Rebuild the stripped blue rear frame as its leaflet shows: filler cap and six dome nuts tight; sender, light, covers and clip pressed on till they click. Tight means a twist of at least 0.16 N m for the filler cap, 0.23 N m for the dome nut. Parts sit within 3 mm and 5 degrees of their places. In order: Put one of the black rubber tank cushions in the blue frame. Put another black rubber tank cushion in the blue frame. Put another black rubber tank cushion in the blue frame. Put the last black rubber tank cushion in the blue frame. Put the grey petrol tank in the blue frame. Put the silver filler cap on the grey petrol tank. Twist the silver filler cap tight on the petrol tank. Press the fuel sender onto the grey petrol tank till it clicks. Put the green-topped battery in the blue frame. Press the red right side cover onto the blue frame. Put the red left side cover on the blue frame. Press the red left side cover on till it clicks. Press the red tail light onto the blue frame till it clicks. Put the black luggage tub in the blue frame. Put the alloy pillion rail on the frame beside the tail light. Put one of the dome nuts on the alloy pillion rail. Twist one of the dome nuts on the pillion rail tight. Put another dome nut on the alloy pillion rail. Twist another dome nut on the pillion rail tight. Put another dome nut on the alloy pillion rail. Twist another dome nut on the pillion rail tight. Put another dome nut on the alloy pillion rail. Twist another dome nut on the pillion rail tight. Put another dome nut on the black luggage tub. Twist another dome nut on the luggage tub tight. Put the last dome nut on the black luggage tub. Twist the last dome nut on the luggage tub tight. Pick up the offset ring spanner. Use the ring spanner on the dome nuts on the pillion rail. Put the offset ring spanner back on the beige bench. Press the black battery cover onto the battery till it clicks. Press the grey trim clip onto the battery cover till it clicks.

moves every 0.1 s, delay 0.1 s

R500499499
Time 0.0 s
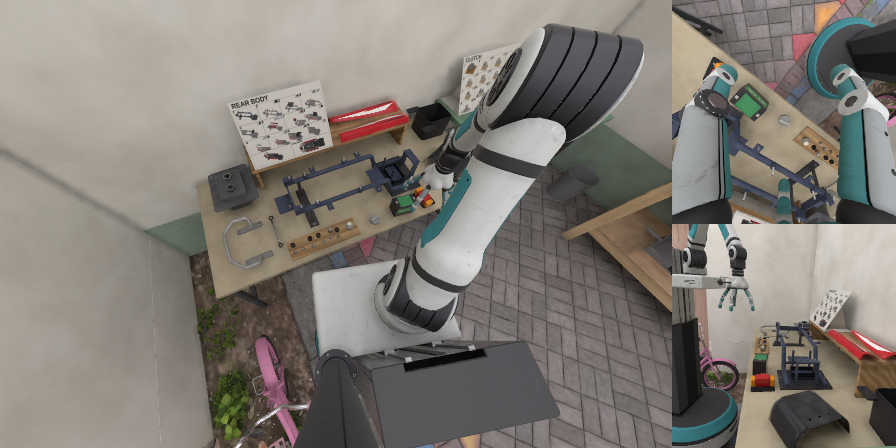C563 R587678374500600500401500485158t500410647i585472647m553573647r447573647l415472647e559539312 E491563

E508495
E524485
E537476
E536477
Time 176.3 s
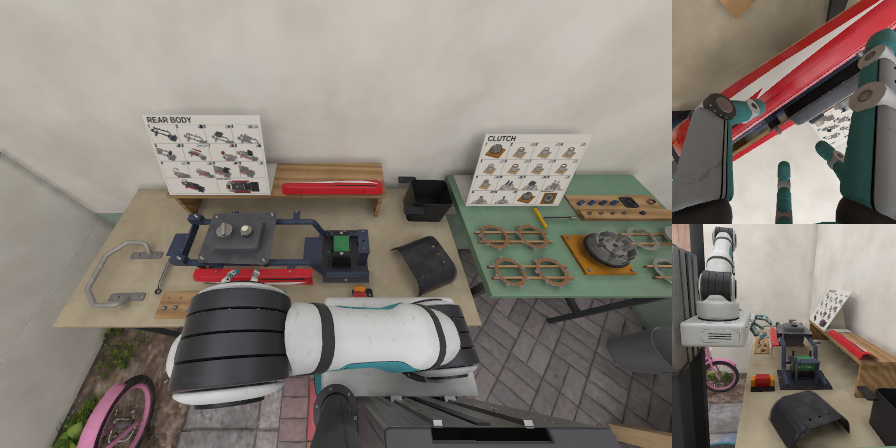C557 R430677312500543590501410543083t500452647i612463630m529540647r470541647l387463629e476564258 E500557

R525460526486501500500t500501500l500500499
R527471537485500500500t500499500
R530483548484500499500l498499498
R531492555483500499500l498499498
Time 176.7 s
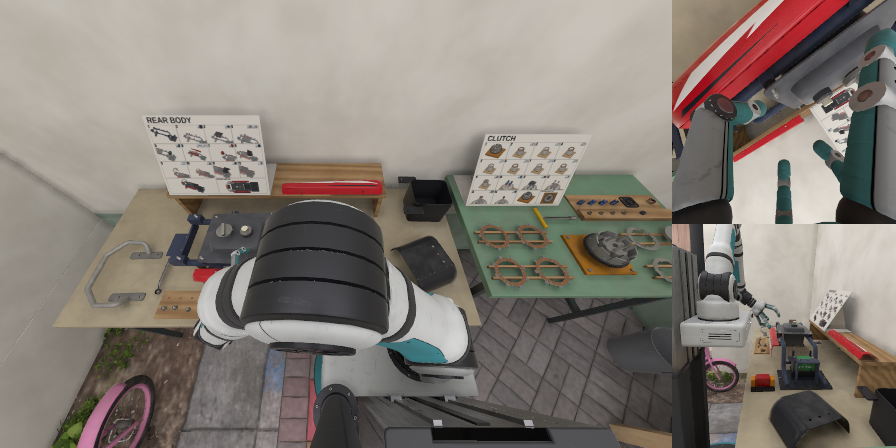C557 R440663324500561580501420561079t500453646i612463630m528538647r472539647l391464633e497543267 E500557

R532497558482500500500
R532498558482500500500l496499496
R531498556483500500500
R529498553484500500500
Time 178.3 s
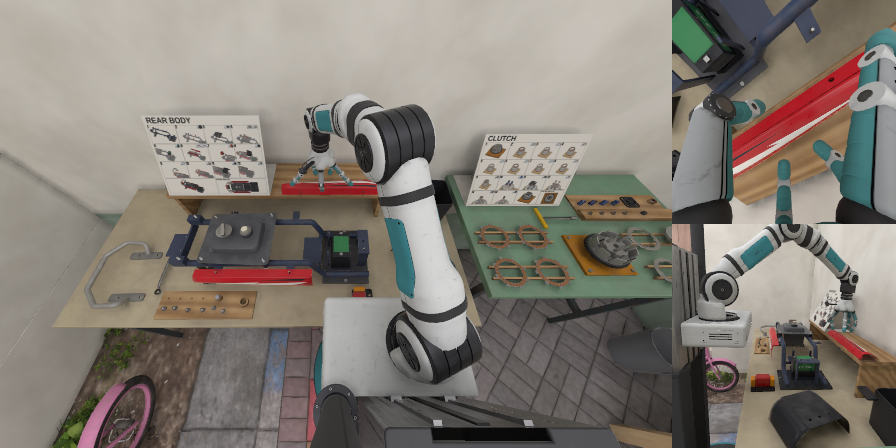C557 R489662411500600496500504600079t500452646i612463630m528538647r472539647l390464632e522556323 E500557

R513507521494500500500
R507508509497500500500
R503507502
R501505499
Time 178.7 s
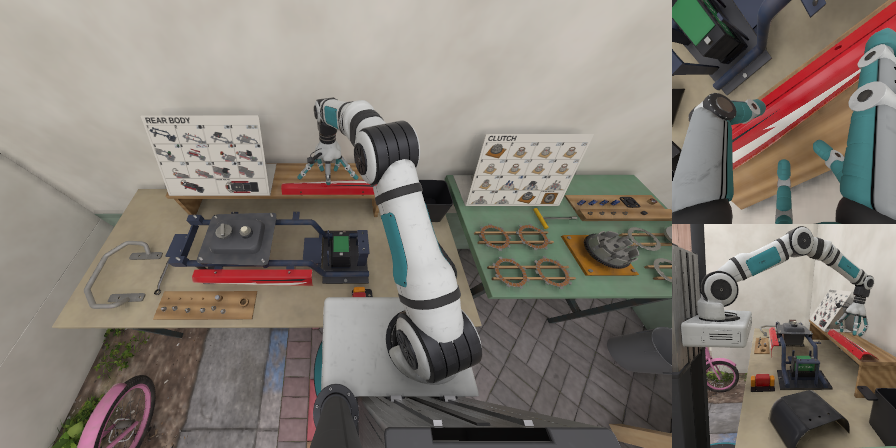C557 R493666419500599487500513599079t500452646i612463630m528538647r472539647l390464632e523570334 E500557

R501502499
R501500499
hold
hold
hold
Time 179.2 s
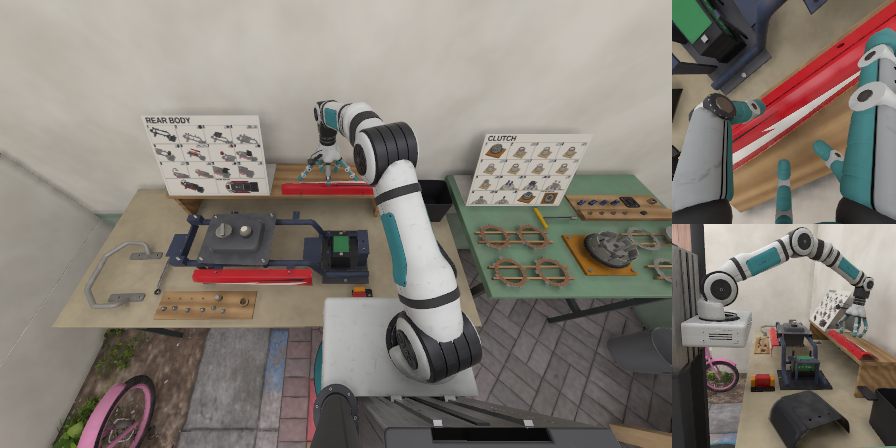C557 R493667419500599488501512599079t500452646i612463630m528538647r472539647l390464632e523570335 E500557

hold
hold
R501498498
hold
R501499498
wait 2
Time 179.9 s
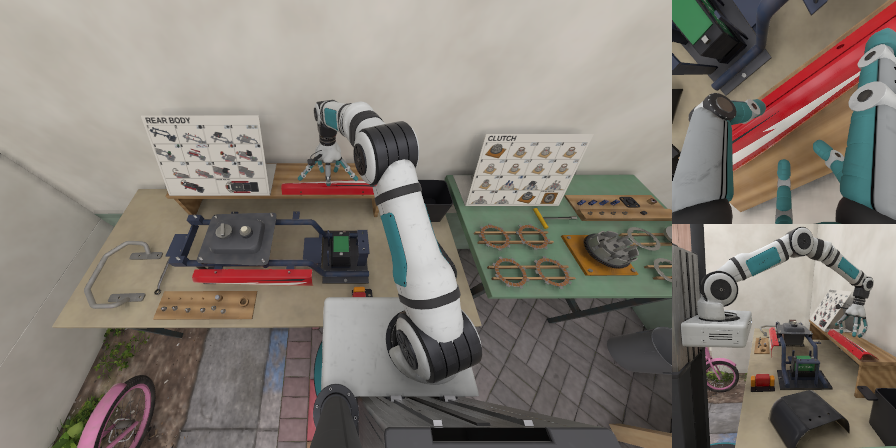C557 R493667418500599488501512599079t500452646i612463630m528538647r472539647l390464632e523570334 E500557

R503505496
R504511494
R503514495
R502514497
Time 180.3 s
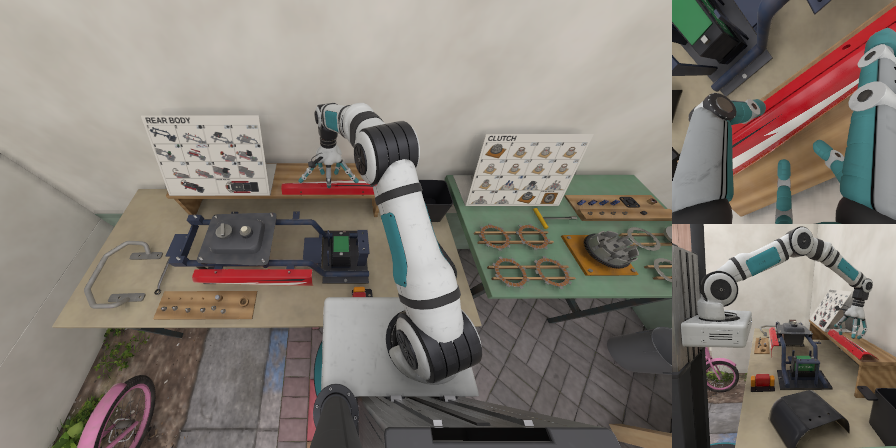C557 R494670417500599488501512599079t500452646i612463630m528538647r472539647l390464632e523570335 E500557

R501512499
R501510499
R501507499
R501505499
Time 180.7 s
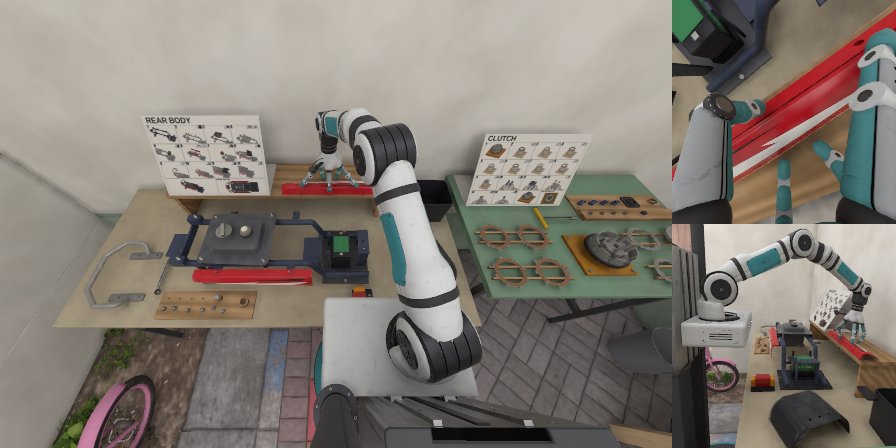C557 R494675417500599488501512599079t500452646i612463630m528538647r472539647l390464632e523572335 E500557

R501502499
hold
hold
Rt500501500m499499500r501499500l497499497
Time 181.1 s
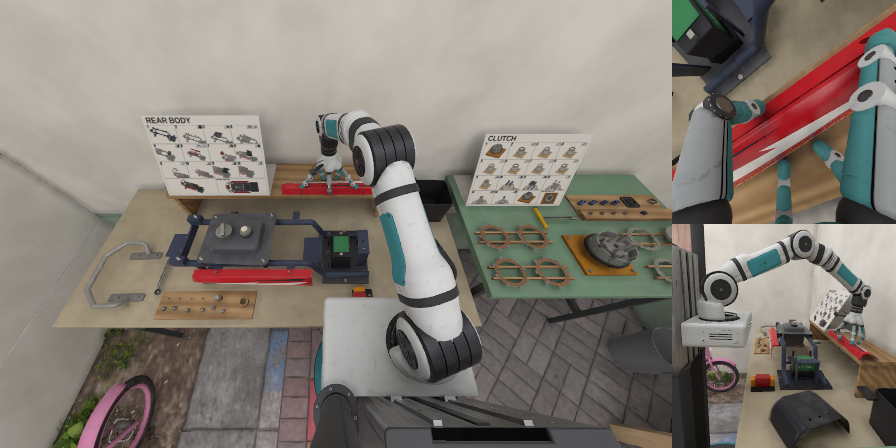C557 R494677417500599488501512599079t500452646i612463630m528538647r472539647l390464632e523572336 E500557

Rt500505500m497496500r503496500
Rt500508500m495493500r505493500
Rt500510500m494491500r506491500
Rt500501500m498497500r501499500
Rt500508497i499501501m498496498r504494497l498499498
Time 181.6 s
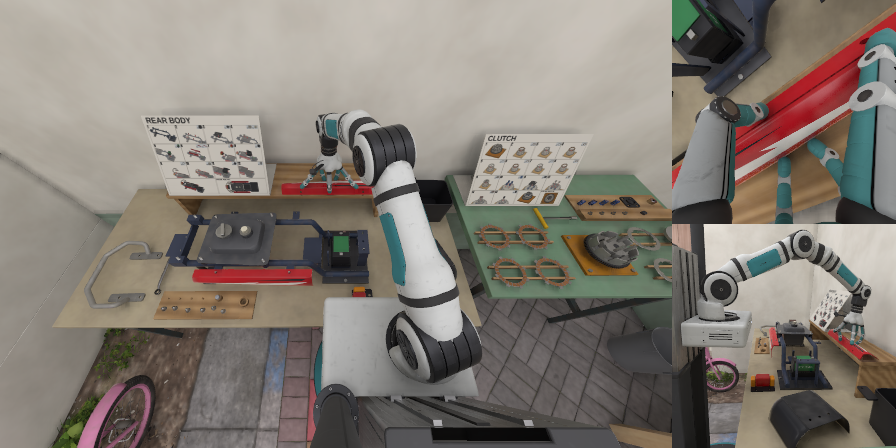C557 R494677417500599488501512599067t500458647i612463630m523531647r475535647l390464632e523572336 E500557

Rt500510497i497501503m497496498r505492497l501500501
Rt500507498i496501504m499498499r503495498
Rt500508498m498497499r502494499l502501501
Rt500509498i498501502m498496499r503493499l502501502
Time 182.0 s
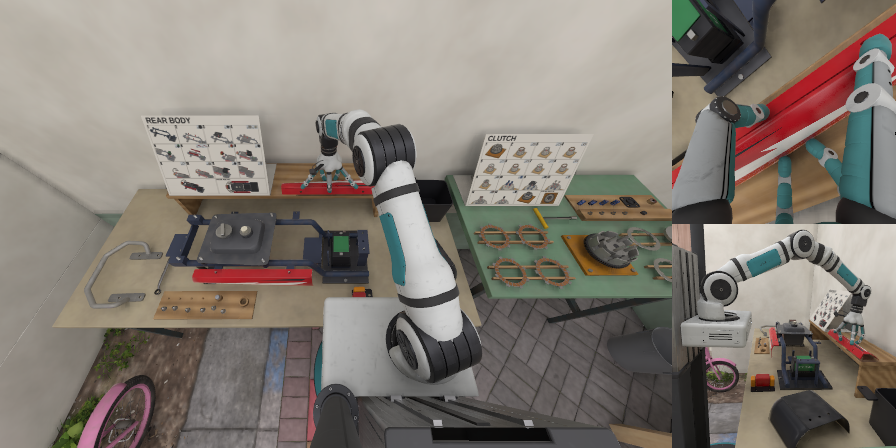C557 R494677417500599488501512599063t500459646i609465633m522530646r477534646l391464633e523572336 E500557

Rt500510497i498501501m497495498r503492498l502501502
Rt500511497m497495499r504491498l505502504
Rt500512496i497501502m497494498r504490497l503501502
Rt500513496i494502505r505489497
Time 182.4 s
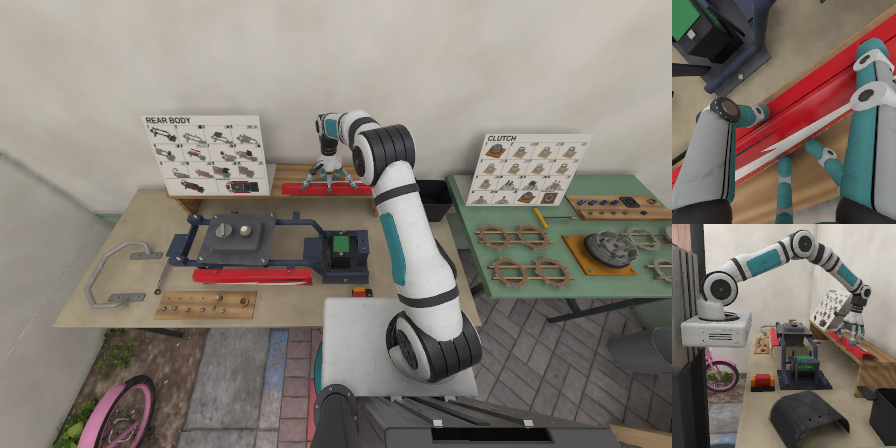C557 R494677417500599488500512599062t500459646i607465634m521529645r477534646l392465634e523572336 E500557

Rt500514496m497493498r505488497l505502504
hold
Rt500516495i496501503m496493498r506486496l506502505
Rt500517494i497501502m496492497r507485495
Rt500518494m495491497r507484495
Rt500519493i495502503m495490497r507483494
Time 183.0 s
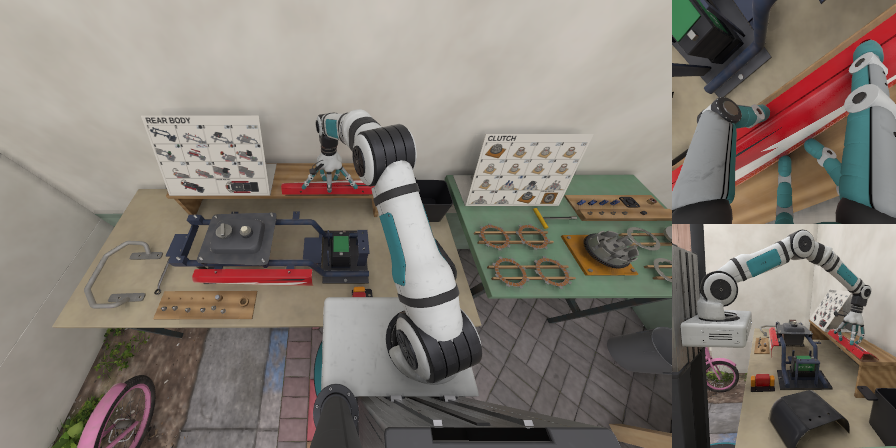C557 R494676417500599488500512599061t500460646i605466636m520529645r477534647l393465634e523572336 E500557

Ri494502505r508483494
R501498499t500520492m494489496r508482493l506502505
R501496499500501500500
R502494499500503500500t500522491i496502503m493487495r509480492
R504494499500506500500
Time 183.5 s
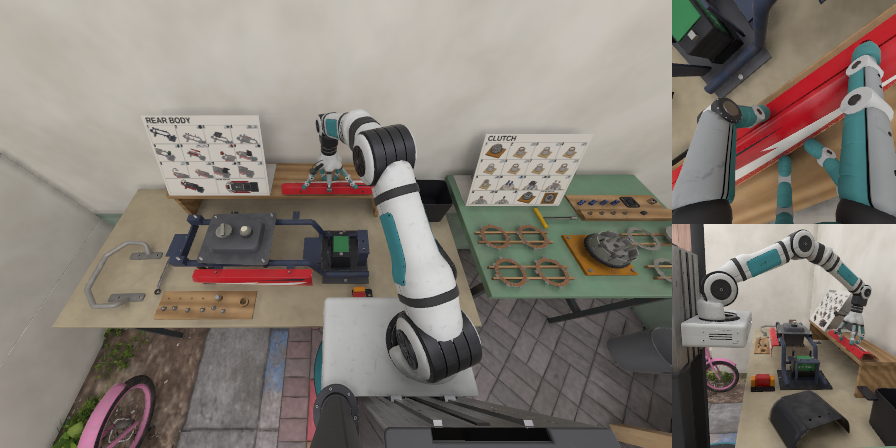C557 R494676417500599487501513599061t500460646i604466637m520529645r477534647l394465635e523572336 E500557

R506495498500510500500
R508497498500513500500t500523491i496501503m493486495r509479492l506503505
R508497498500515500500
R508497498500516500500
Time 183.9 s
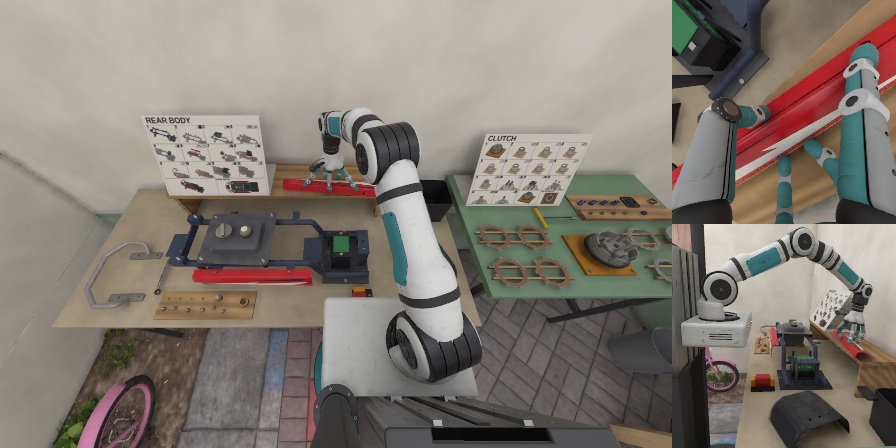C557 R496675417498599488514513598061t500461646i603466637m520529646r477534647l394465635e524570335 E500557

R509498498500516500500r509477491
R509499498500516500500
R508500499500515500500
R507501498500513500500
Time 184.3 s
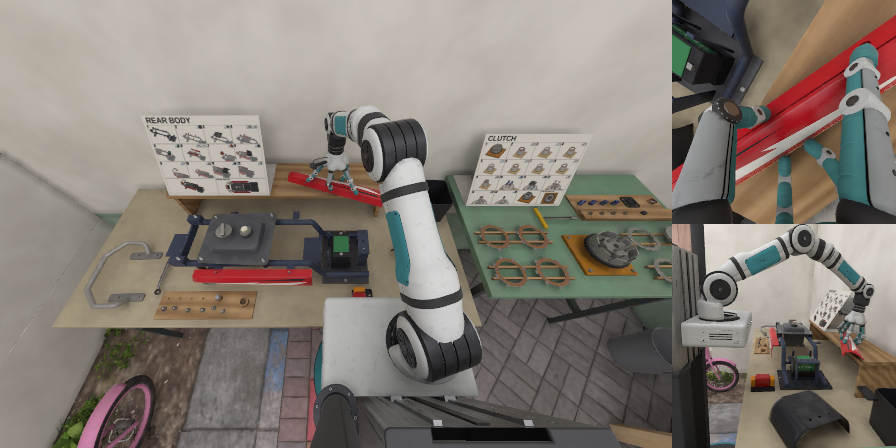C557 R500675416495599489540513591061t500461646i603466637m520529646r477534647l394465635e527568334 E500557

R506502498500510500500
R504502499500507500500
hold
hold
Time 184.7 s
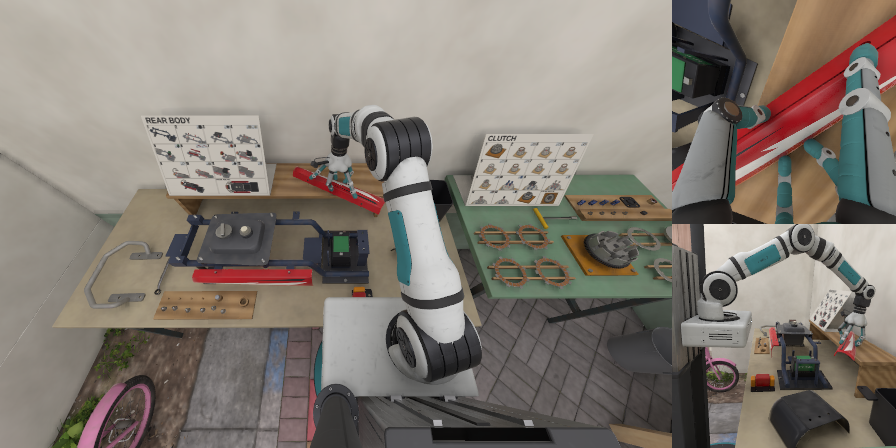C557 R501676416493599489551513585061t500461646i603466637m520529646r477534647l394465635e528568334 E500557

hold
Rm495485495l507502505
hold
R502499498500500499500
Rr508476491l506503505
hold
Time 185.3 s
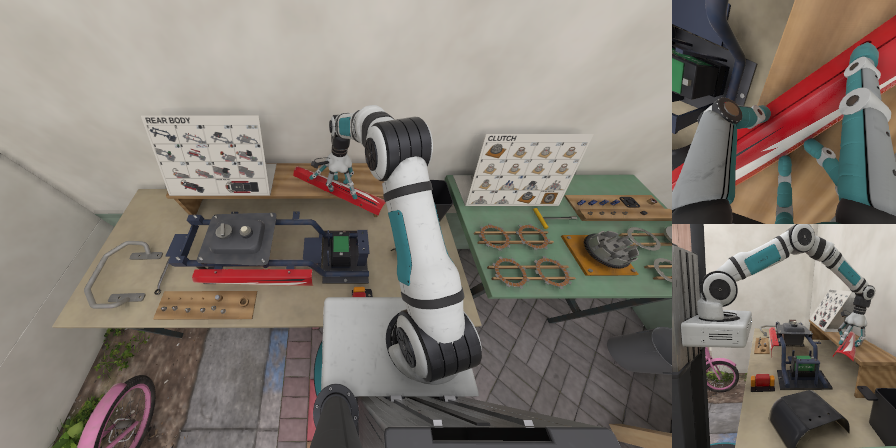C557 R501676416493599490552512585060t500461646i604466637m520529646r477534647l394465635e528567334 E500557

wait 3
R501499499
hold
hold
R501500499500500500500t500512496i499500501m498493498r505488496l502501502
R501499499t500501500i501500500m500499500r500501500l499500500
Rt500499500m500501500
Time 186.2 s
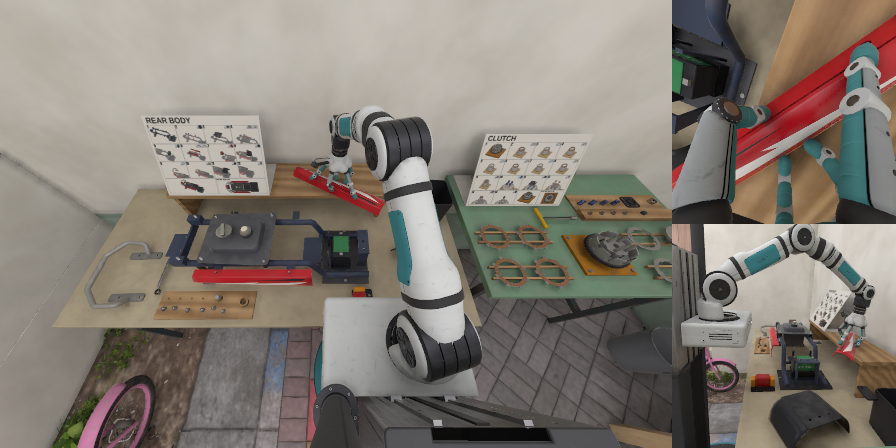C557 R501676416493599490552513585061t500460646i604466637m520529646r477534647l394465635e528567334 E500557

Rm501501500r499501500l501500500
Rt500500499m501501500r499501500l498500499
Rt500499500m501501500r499501500l503501502
Rt500495500m504505500r496504500l502501502
Rt500492500i505498496m509511500r495505499l497499498
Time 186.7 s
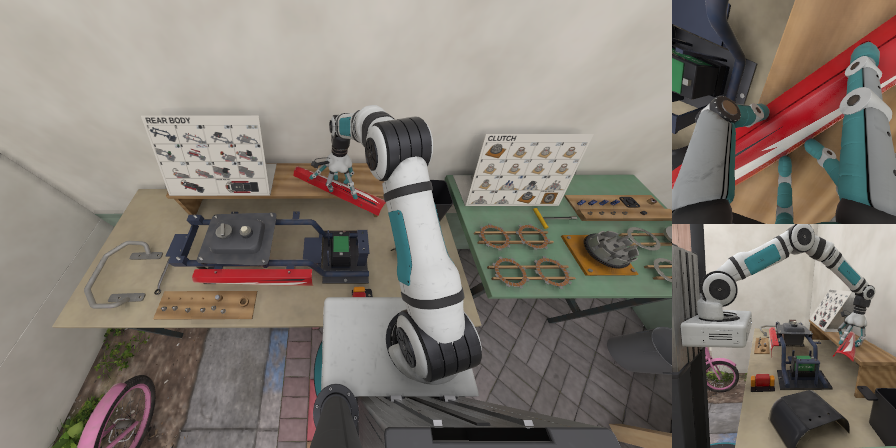C557 R501676416493599490552512585065t500458646i604466637m520530646r476535647l394465635e528567334 E500557

Rt500494500i504499497r496503499l496499496
Rt500498500i509497492m505505500l493498494
Ri505499495l495499496
Ri504499496
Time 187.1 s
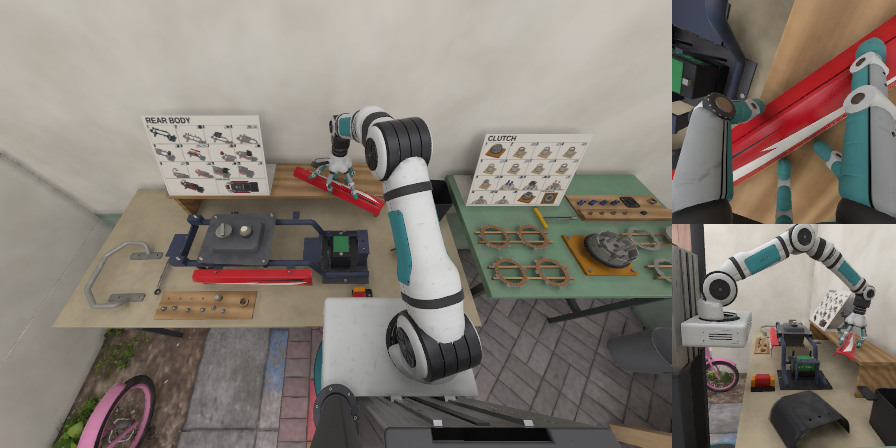C557 R501677416493599489552513585081t500452646i608465633m528540646r472539646l390464632e528568334 E500557

hold
hold
hold
R501498499
hold
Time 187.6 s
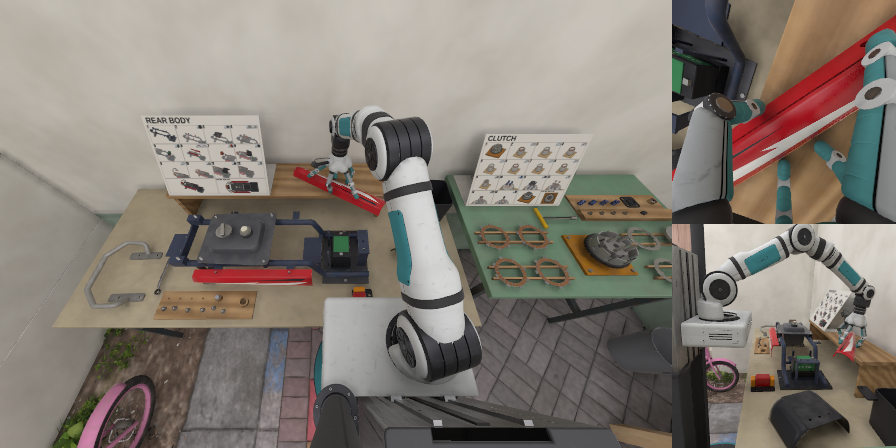C557 R501676416493599489552513585081t500452646i612464629m529539646r472539646l387463629e528568334 E500557

hold
hold
R501491500
R502482501
R503474501
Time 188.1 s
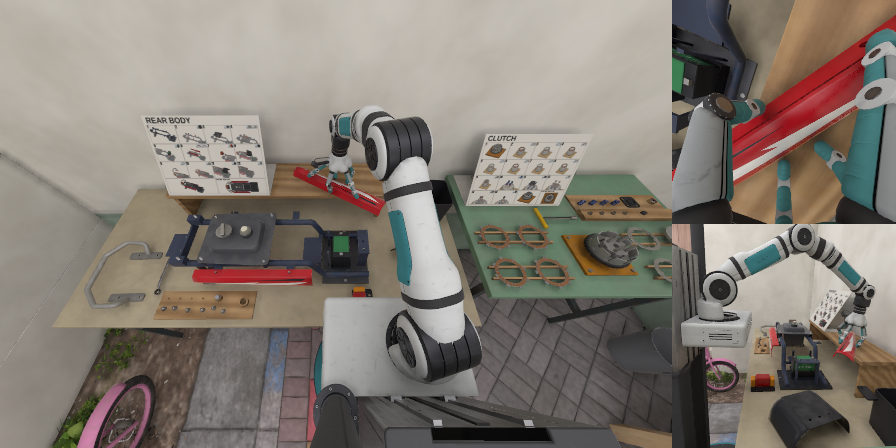C557 R501674416493599489552512585081t500452646i612464629m529539646r472539646l387463629e528566333 E500557

R503472501
R502473502
R502478502
R502487501
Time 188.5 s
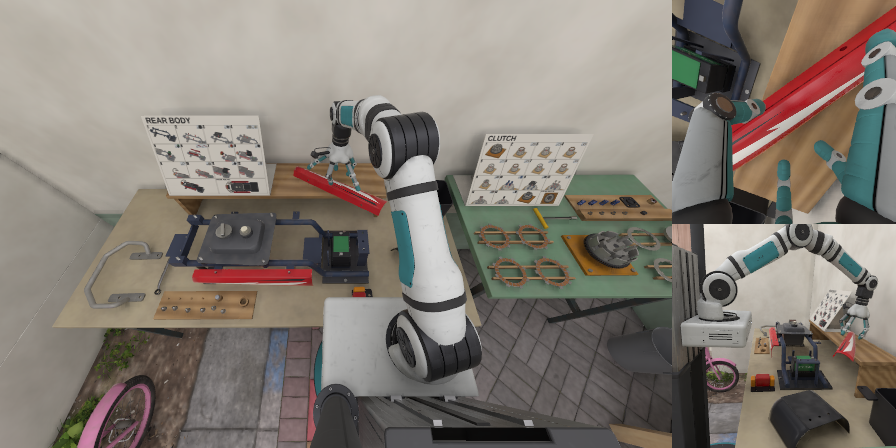C557 R502664417493599490552512585081t500452646i612464629m529539646r472539646l387463629e529564332 E500557

R501495499
hold
hold
Rt500510500i499500500m494491501r507491500l496499496
Rt500517500i490503508m495493501r506492501l505502504
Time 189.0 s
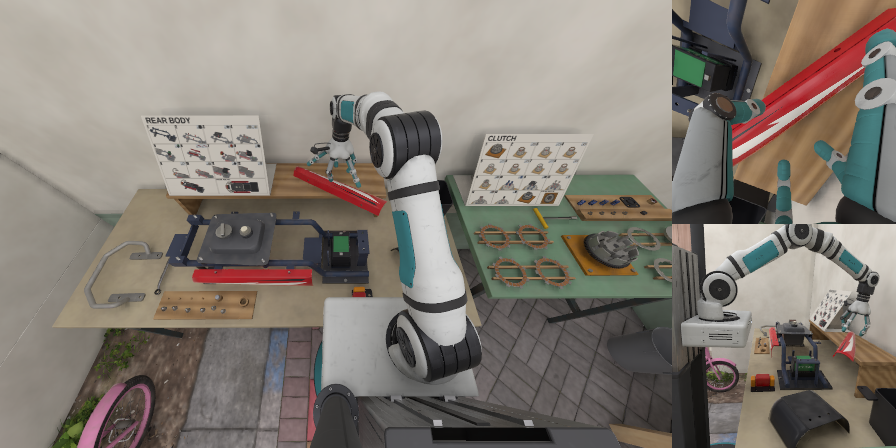C557 R502661418493599489552513585080t500452646i612464629m528539646r472539646l387463629e529563331 E500557

Rt500515500i484505512m494492501r506492501l515505512
Ri484505511m493491500r506491500
Ri483505510l513504509
Ri483506508l509503505
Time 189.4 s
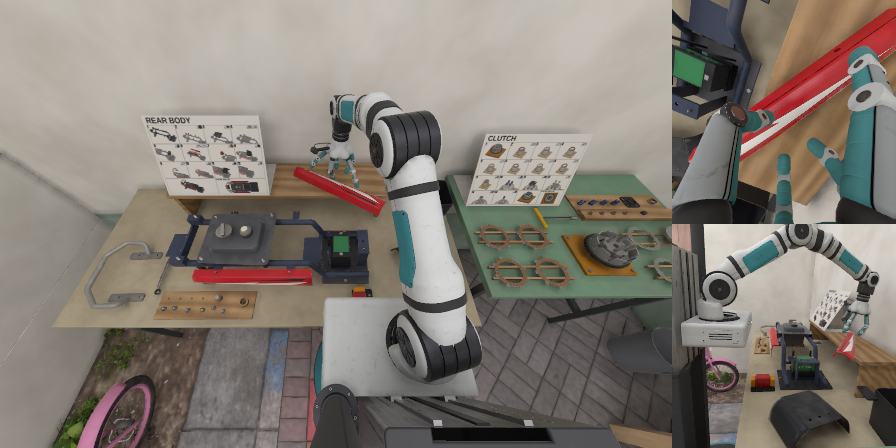C557 R502661418493599489552513585054t500469647i599468640m522530647r479529647l398467638e529563331 E500557

Ri483506507l506502503
Ri482506506l506502502
Ri483506505l506502502
Ri486504503l506502502
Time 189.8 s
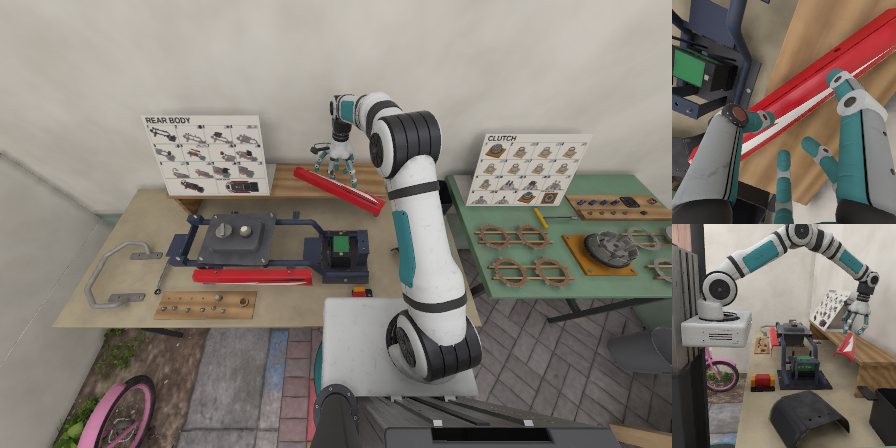C557 R502661418493599489552513585046t500469647i578475649m518525647r482525647l408470643e529563331 E500557

Ri490503501l507502502
Ri494502500l507502502
Ri503499497l506502501
Ri482506500l506502501
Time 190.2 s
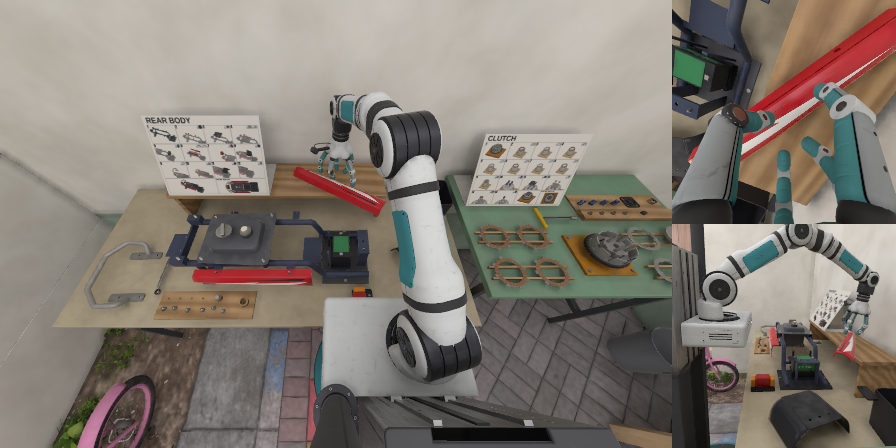C557 R502661418493599489552513585045t500469647i563479652m518525647r482525647l416473646e529563331 E500557

Ri488504502l506502500
Ri482506500
Ri482506498
Ri482506497
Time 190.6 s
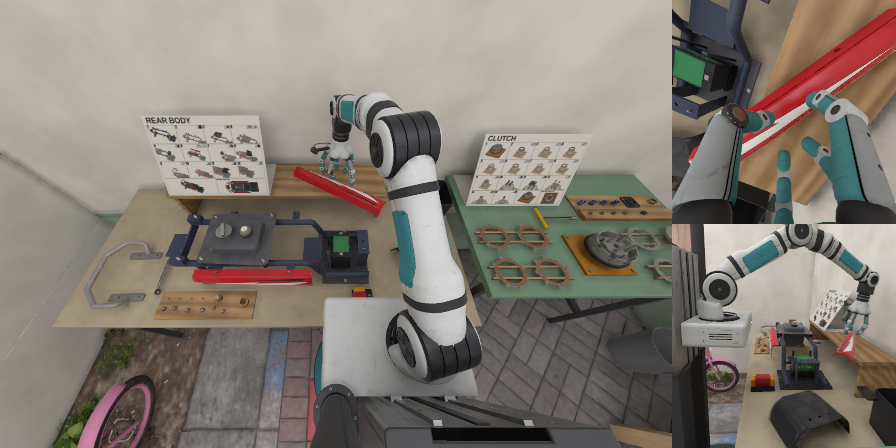C557 R502661418493599489552513585046t500469647i550484652m518525647r482525647l424475646e529563331 E500557

Ri483506496
Ri483506495
Ri484505494
Ri484505493
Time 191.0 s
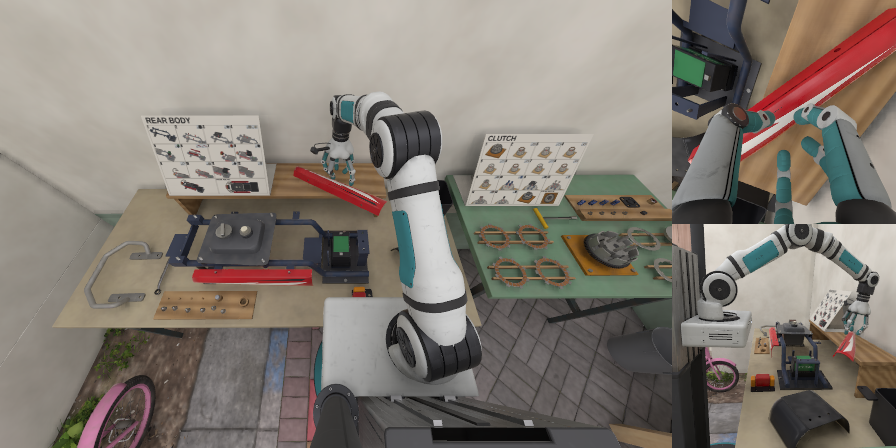C557 R502661418493599489552513585046t500469647i528491648m518525647r482525647l424475646e529563331 E500557

Ri485505492
Ri485505491
Ri486504490
Ri493502499l509503501
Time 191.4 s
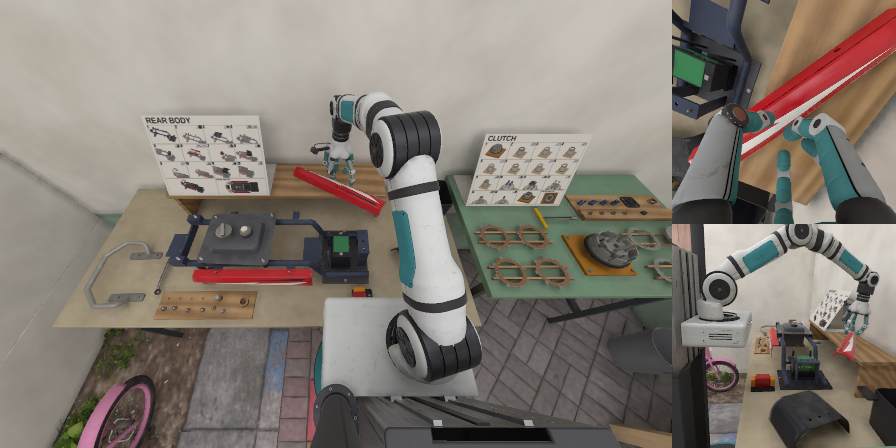C557 R502661418493599489552513585046t500469647i507498637m518525647r482525647l424475646e529563331 E500557

Ri488504488l518506503
Ri488504488
Ri488504488l512504503
Ri490503487l518506499
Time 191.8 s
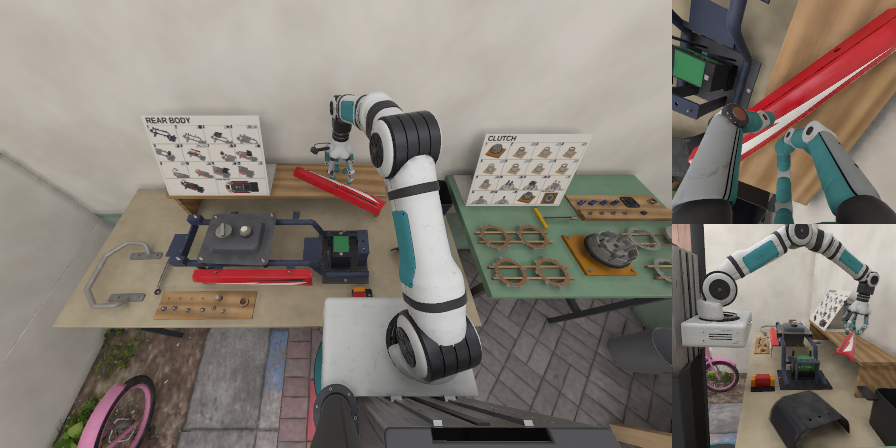C557 R502661418493599489552513585045t500469647i493502625m518525647r482525647l440480649e529563331 E500557

Ri491503486l518506499
Ri491503486l517506498
Ri493502486l517505496
Ri496501489l517505495
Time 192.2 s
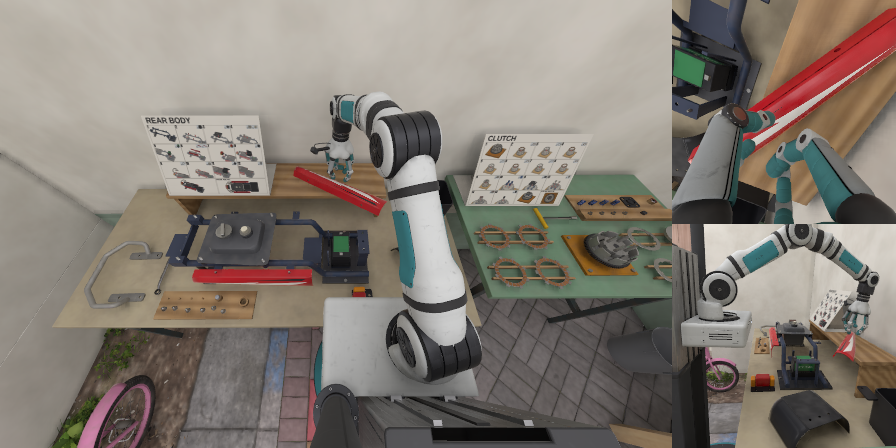C557 R502661418493599489552513585045t500469647i483505611m518525647r482525647l457486648e529563331 E500557

Ri498501492l516505494
Ri500500493l515505493
Ri500500494l515505492
Ri501500494l514505492
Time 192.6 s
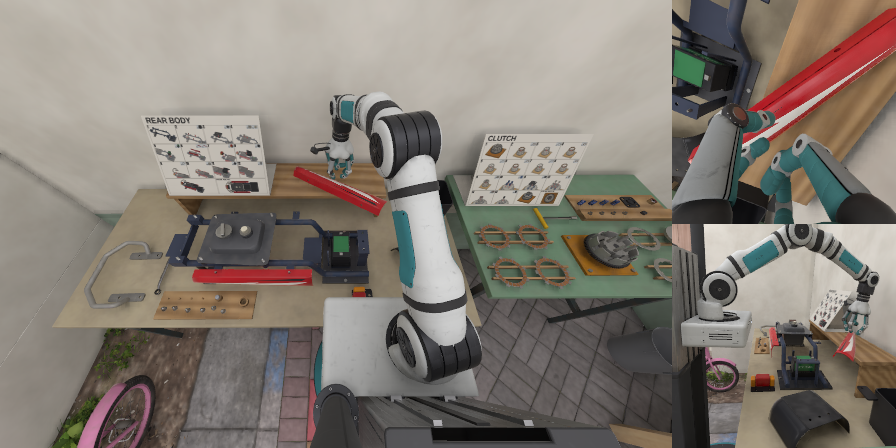C557 R502661418493599489552513585045t500469647i479507598m518525647r482525647l479493640e529563331 E500557

Rl507502500
Rl507502500
Rl513504489
Rl513504489
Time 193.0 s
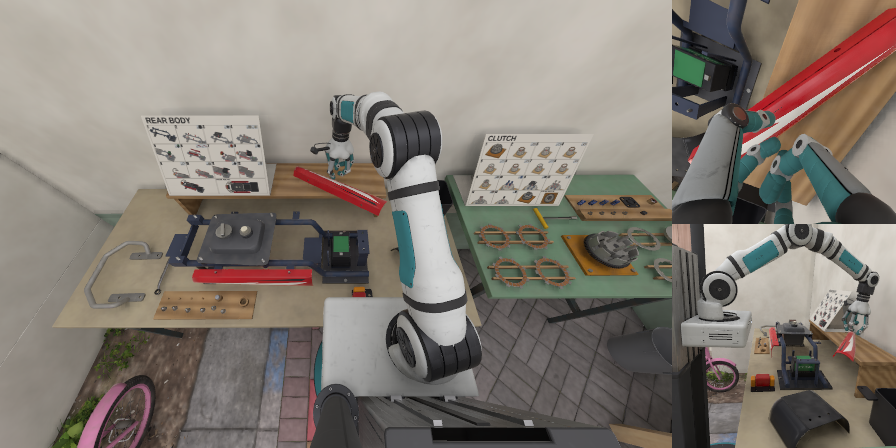C557 R502661418493599489552513585045t500470647i480507594m518525647r482525647l489496638e529563331 E500557

Rl512504489
Rl511504488
Rl510503487
Rl509503487
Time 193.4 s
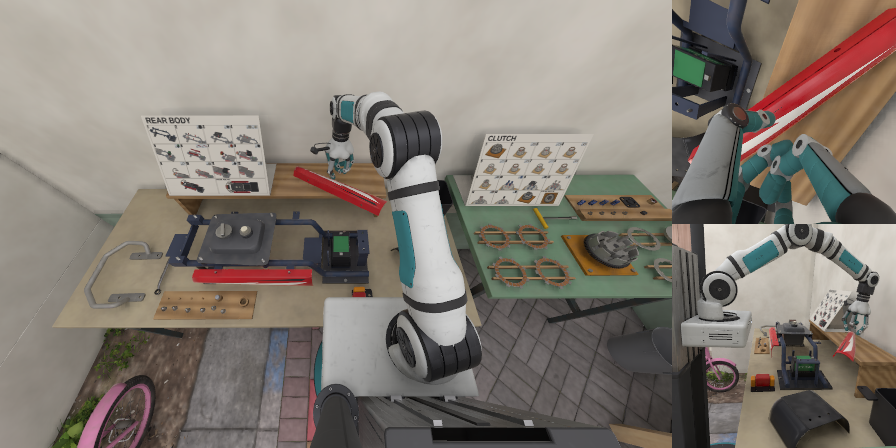C557 R502661418493599489552513585045t500470647i480507593m518525647r482525647l505502624e529563331 E500557

Rl508503486
Rl508503486
Rl508503486
Rl508502486
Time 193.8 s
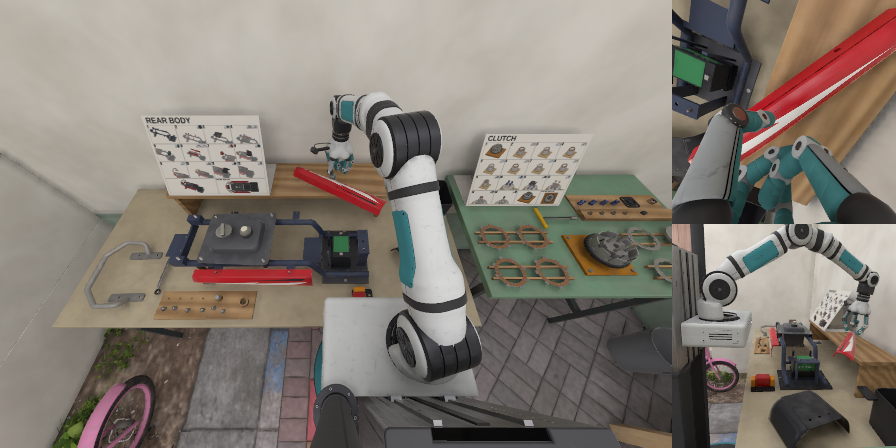C557 R502661418493599489552513585045t500470647i479507590m518525647r482525647l511504615e529563331 E500557

Rl507502486
Rt500510500m495493500r505493500l507502486
Rt500512500m495494501r505494501l507502486
Rm495494501r505494501
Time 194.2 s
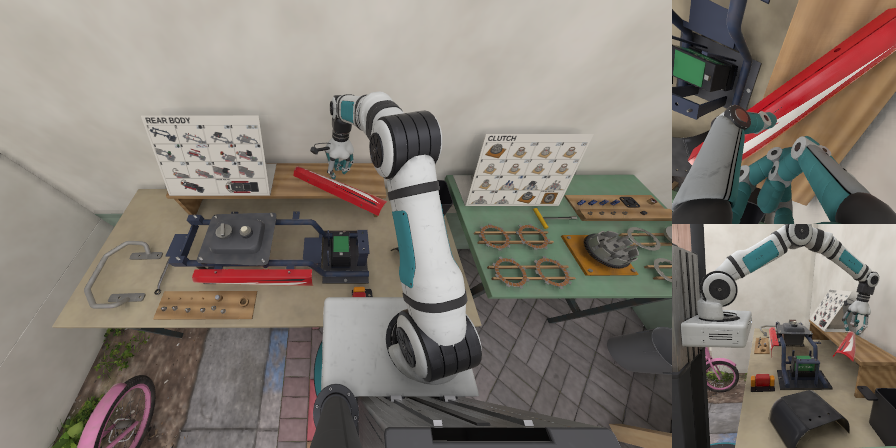C557 R502661418493599489552513585037t500475647i479507588m516522647r484522647l513505612e529563331 E500557

Rm495494500r505494500l507501486
Rm496493500r505494500l507501486
Rm495492499r505493499
Rr504494499
